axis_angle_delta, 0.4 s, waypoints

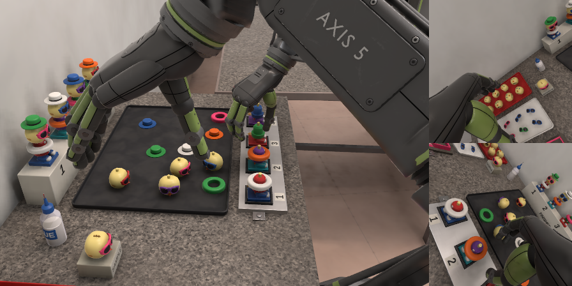R 372 -100 88, 0 -1 -100, 85 53 -1, 52, tips 15 13 124, 24 81 125, 6 80 125, -10 40 61, -22 39 55. L 498 309 302, 0 0 -100, -100 0 0, 96, tips 15 12 123, 21 -106 124, 4 -106 125, -13 -107 122, -28 -104 102. Base. Camera 398 653 530, 7 -84 -54, -100 -8 0

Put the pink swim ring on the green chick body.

right position: 6.2 -14.1 -0.3; rotation: 0.07 0.01 1.00 9.8; gripper: 5.2; thumb: 0.0 0.0 0.0; index: 0.0 0.0 0.0; middle: 0.0 0.0 0.0; ring: 0.0 0.0 0.5; little: 0.1 0.0 0.3
left position: 0.0 -0.2 0.1
base: 0.0 0.0 0.0
